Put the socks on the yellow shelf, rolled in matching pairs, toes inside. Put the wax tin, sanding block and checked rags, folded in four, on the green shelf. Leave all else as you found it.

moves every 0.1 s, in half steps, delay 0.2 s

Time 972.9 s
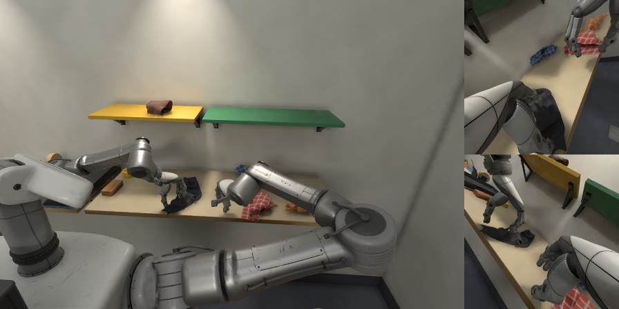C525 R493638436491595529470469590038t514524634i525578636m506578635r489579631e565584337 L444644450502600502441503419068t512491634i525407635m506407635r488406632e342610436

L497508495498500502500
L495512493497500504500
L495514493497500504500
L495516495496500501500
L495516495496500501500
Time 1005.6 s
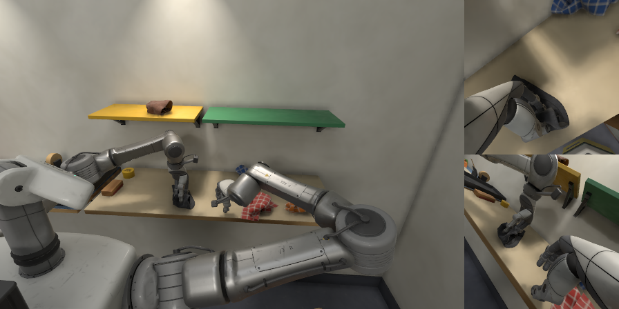C525 R493638436491595529470469590038t514524634i525578636m506578635r489579631e565585337 L450646455500586450499450414007t516463635i525439636m507439635r488445632e366605437

hold
hold
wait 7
L496496499510500500500t500499500i499500500m499500500r500499500
L498494500518500500500t499504500i500494500m500494500r500492500
L498494500523500499500t498510500i500487500m500487500r500486500
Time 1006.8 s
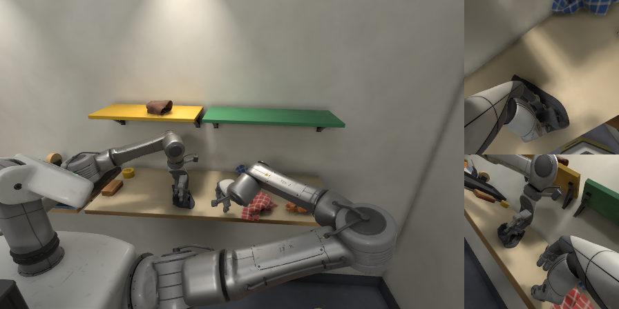C525 R493638436491595529470469590038t514524634i525578636m506578635r489579631e565584337 L450647456500586449500449414007t516463635i525439636m507439635r488445632e366604437

L498494500523498499500t498511500i500486500m500486500r500484500
L498494502524498501500i500490500m500490500r501490499
L498494502524500501500r500491500
L498496500522500501500
L498496500523500499500t500501499r500496500
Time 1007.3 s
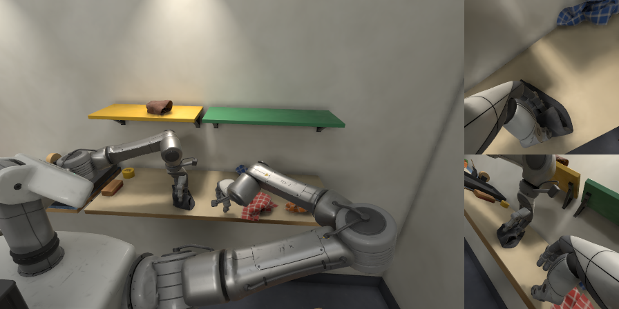C525 R493638436491595529470469590038t514524634i525578636m506578635r489579631e565584337 L450646457501594466501466406032t515473635i525425636m506425635r488429631e364601437

L500494502523498499500
L498494502522498501500e504492499
L498496500524500501500
L498496500522500501500
L498496500514500501500
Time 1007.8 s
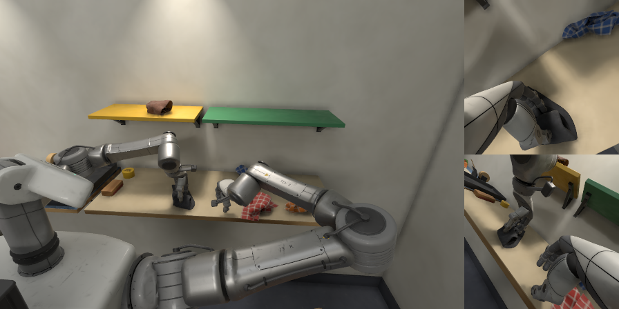C525 R493638436491595529470469590038t514524634i525578636m506578635r489579631e565584337 L450646459500599489501489401035t514475634i525424636m506424635r489423631e363597437

hold
hold
L498492498t500501500i500498500m500498500r500498500
L499488496502500498500t499505500i500494500m500495500r500494500
L497482495504500499500t499508500i500491500m500491500r500491500
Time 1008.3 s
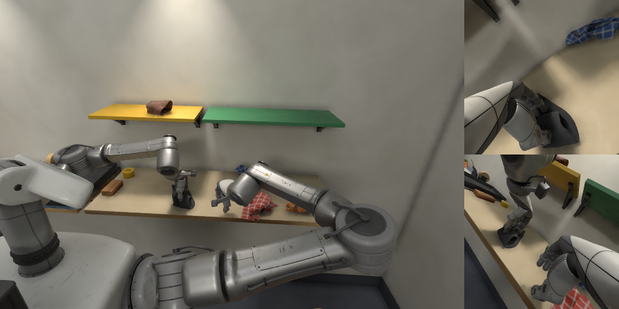C525 R493638436491595529470469590038t514524634i525578636m506578635r489579631e565584337 L450645459500600498501498400035t514475634i525424636m506424635r489423631e363595436

L497480493t499509500i500491500m500491500r500491500
L499478494504500501500m500494500r500495500
L499478494504500499500
L497482495504500499500
L497486495
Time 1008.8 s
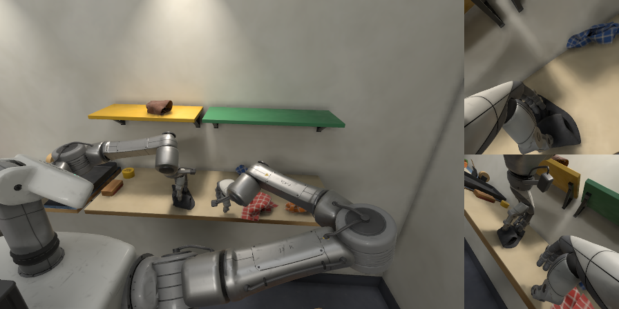C525 R493638436491595529470469590038t514524634i525578636m506578635r489579631e565584337 L450641459500600501501501400055t513485634i525414636m506413636r489413631e363592436

hold
L498496498
hold
hold
L497502495502504500500t499503500i500497500m500497500r500496500
L496508491506510501500t499505500i500495500m500495500r500495500
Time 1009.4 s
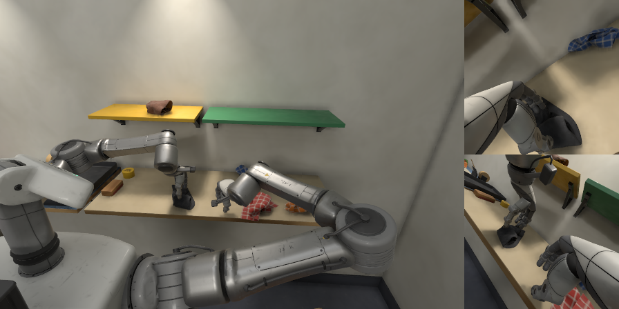C525 R493638436491595529470469590038t514524634i525578636m506578635r489579631e565584337 L450639458501600502501502400056t513485634i525413636m506413635r489413631e363591436

L495514487508514500500
L495514485509514498500
L495516487509512498500
L496516489506510499500
L498518491506506499500
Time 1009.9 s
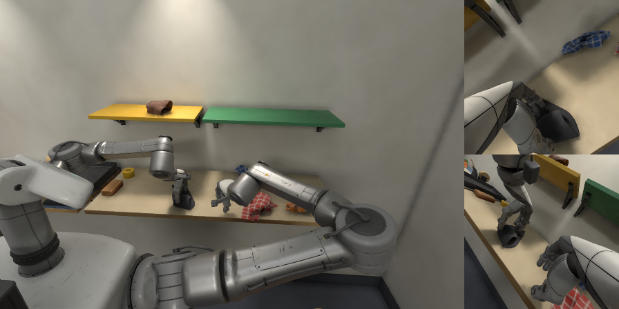C525 R493638436491595529470469590038t514524634i525578636m506578635r489579631e565584337 L449642456502600509490509401065t512490634i525408636m507408635r489408631e359592436

L497520495506502499500
L499520496506500499500e499520504
L498520498506500499500
L498518498
L498514498502500500500
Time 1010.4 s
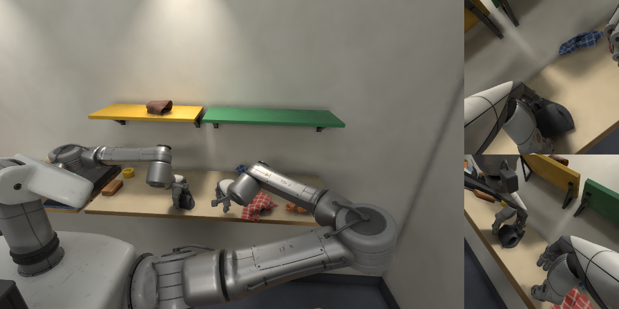C525 R493638436491595529470469590038t514524634i525578636m506578635r489579631e565583338 L449648455502599515488515402065t512490634i525408636m507408635r489408631e359596437

L498506498502500500500
hold
hold
hold
L496500497504500499500t501495500i500503500m500504500r500504500
L496500497507500497500t501492500i500507500m500507500r500507500
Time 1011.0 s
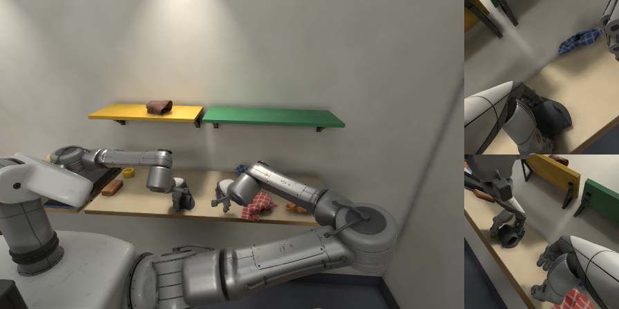C525 R493638436491595529470469590038t514524634i525578636m506578635r489579631e565584338 L449650455502599516488516402065t512490634i525408636m507408635r489408631e359596437

L498500500509500498500t502489500i500510500m500510500r500510500
L498500500508500500500t502488501i500511500m500511500r500511500
L498500498508500500500t502490501i500511500m500511500r500511500
L498500498509500498500t501491500i500511500m500511500r500511500
L498500498509500498500t502490500i500511500m500511500r500511500
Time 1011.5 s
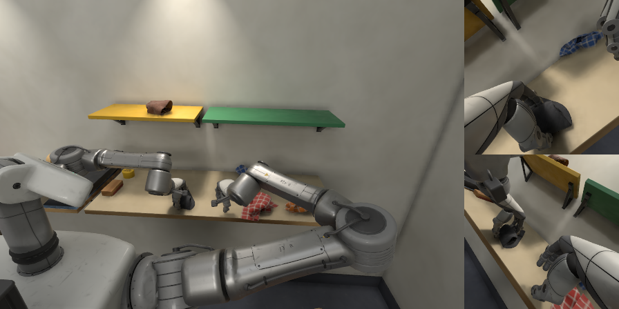C525 R493638436491595529470469590038t514524634i525578636m506578635r489579631e565584338 L449650455503598522488522403039t514477635i525422636m506422636r489422631e359596437

L498500500510500500500t502491500i500506500m500506500r500505500
L498500500510500500500t501496500i500505500m500505500r500504500
L498498498509500498500t501496500r500502500
L498498498509500498500t501489497i499509498m500505499r500505500
L498500498508500500500t502478492i498514495m500508497r500508500
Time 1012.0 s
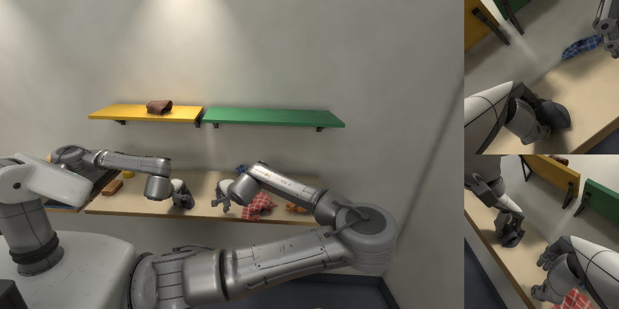C525 R493638436491595529470469590038t514524634i525578636m506578635r489579631e565584338 L449650455504596529488529405019t516467634i525432636m506433636r489432631e360595437

L498500498508500500500t502480493i498513496m500508497
L498498498509500498500t500490497i499507498m500504499r500505500
L498498498507500497500t500496499i500504499m500502499
L498498498506500499500t500498499i500503499r500502500e509488498
L498500498508500500500t500499500i500502500m500502500e511478496
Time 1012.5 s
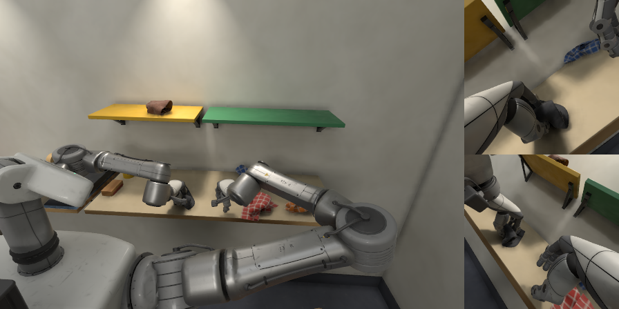C525 R493638436491595529470469590038t514524634i525578636m506578635r489579631e565584338 L450650455505593536488536408007t517460633i524438635m507436635r489440632e361595437

L498500498508500500500t499500500m500501500e511478496
L496498497508500500500i500501500
L496498497506500499500t499500500r500501500
L498500498504500499500
hold
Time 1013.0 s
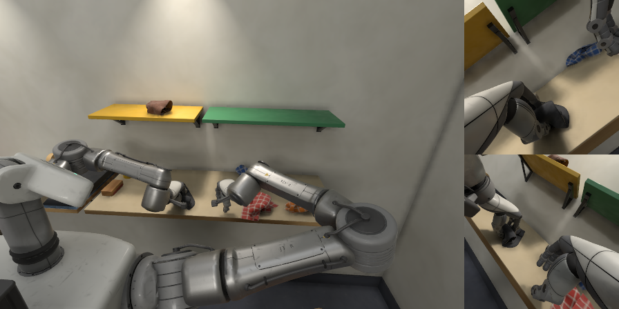C525 R493638436491595529470469590038t514524634i525578636m506578635r489579631e565584338 L449650455506590542488543410010t516463633i525437635m507437635r489441632e363591436

Lt500500501
L498498500
Lt500501500
Lm500501500r500501500
Lt500500499i500501500
hold
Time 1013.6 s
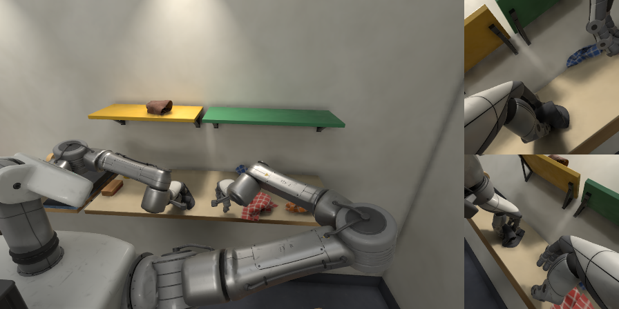C525 R493638436491595529470469590038t514524634i525578636m506578635r489579631e565584338 L449650456506590543489543411010t516464634i525437635m507437635r489442632e363591436

L500496492498498500500t500499500e509494498
L501494484496496499500e515482495
L505490477494496501500e522472492
L506488473491496502500e522474492
L505488477491494502500t500499500
L504488480490494500500
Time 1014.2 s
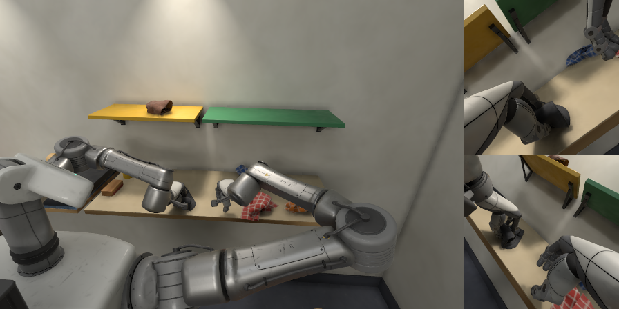C525 R493638436491595529470469590038t514524634i525578636m506578635r489579631e565584338 L451648451504592539491539408011t516464634i525438635m507437635r489443632e367586434

L504486489485496501500
L501486496484496501500
L500488500482494500500
L500488500480494500500
L500486500477496501500
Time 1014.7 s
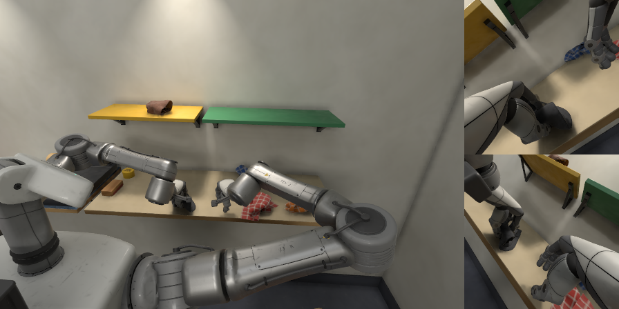C525 R493638436491595529470469590038t514524634i525578636m506578635r489579631e565584338 L452646449502596527496527404011t516465634i525438635m507437635r489443632e368585434

L500486502475496501500
L497488504475494501500
L498490502476494499500
L498492502476494499500
L499494504476494499500
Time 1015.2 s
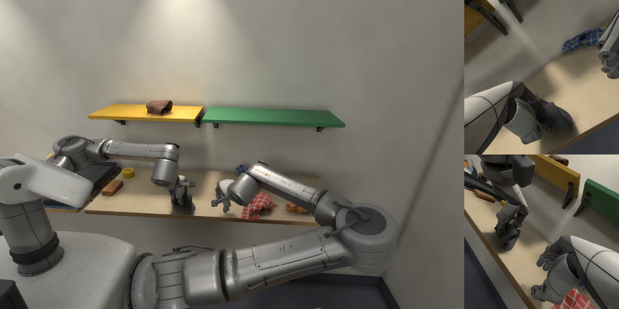C525 R493638436491595529470469590038t514524634i525578636m506578635r489579631e565584338 L452643448500600505500505400011t516465634i525438635m507437635r489443632e366586435

L499496504476494499500
L497496505478494499500
L496498509476492499500
L496500511476492497500
L495500513476492497500
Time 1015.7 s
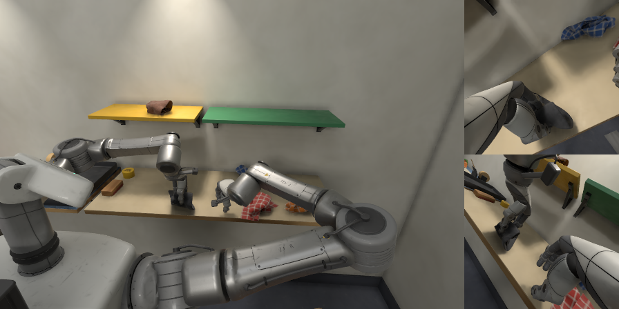C525 R493638436491595529470469590038t514524634i525578636m506578635r489579631e565584338 L452642449501598482506482402011t516465634i525438635m507437635r489443632e365590435

L495500515476492497500
L495500515478492497500
L495500513480494498500
L496498511484496497500
L496498507488496498500
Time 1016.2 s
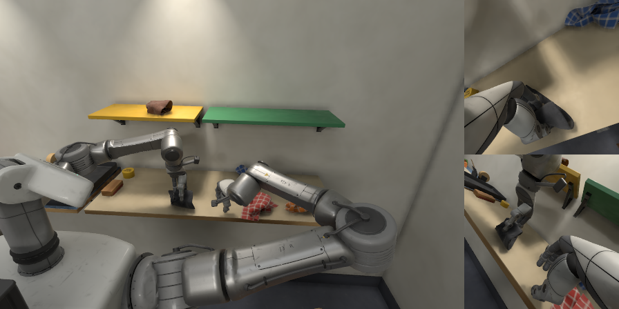C525 R493638436491595529470469590038t514524634i525578636m506578635r489579631e565584337 L451643453505592462512462408011t516465634i525438635m507438635r489443632e365594436

L497498504
L498500500498498500500
hold
hold
hold
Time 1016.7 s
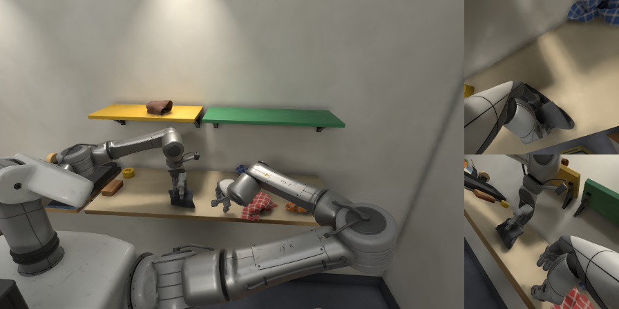C525 R493638436491595529470469590038t514524634i525578636m506578635r489579631e565584337 L451643454507590457514456411011t516465634i525438635m507438635r489443632e365596436

L495500503500498500500
L492504507498496500500
L492508511498492500500
L491510514498490500500
L491510514498490500500
L491510514498490500500
